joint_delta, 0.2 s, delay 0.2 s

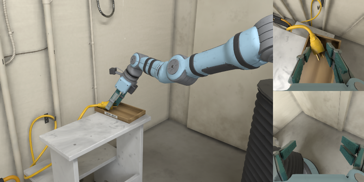R joints -66 63 121 -66 -21 -46, 237 -344 493, 77 17 -61, -1 -96 -29, 120. L joints 48 36 35 2 -64 -137, 487 624 534, 21 50 -84, 92 -39 0, 46. Torso joints 27. Camera -604 559 1017, 93 -3 -36, -3 -100 1

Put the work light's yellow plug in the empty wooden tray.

R500500500501500499500 L383525822520297557501
